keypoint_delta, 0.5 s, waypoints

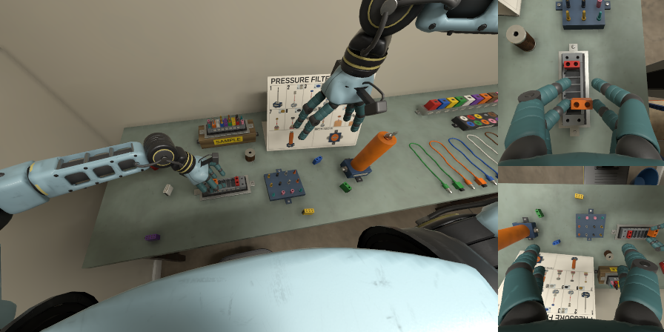R 186 288 292, 0 100 0, -98 0 -19, 112, tips 19 -66 131, 19 66 131, -19 66 131, -19 -66 131. L -106 514 257, 48 87 7, 14 0 -99, 28, tips 19 22 131, 19 -22 131, -19 -24 132, -19 24 132. Base. Head -11 58. Camera 617, 0 85 52, 100 0 0

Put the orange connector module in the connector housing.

R500500500500500500500500500 L473504513501500499497500507t500500500i500500499m500510497r500491498 B500500500
